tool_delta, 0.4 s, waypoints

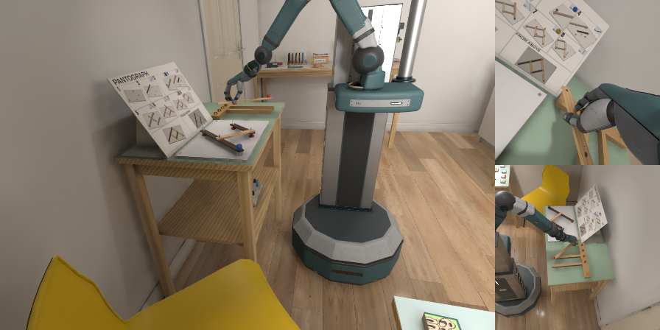R -78 294 1233, -13 99 -3, -92 -11 36, 9, tips 31 46 122, 20 78 125, 4 62 124. Base. Camera 1174, -3 46 89, 100 7 0

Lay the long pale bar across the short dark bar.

R500501500500501500491t498508497i500495501m500496499 B615500501
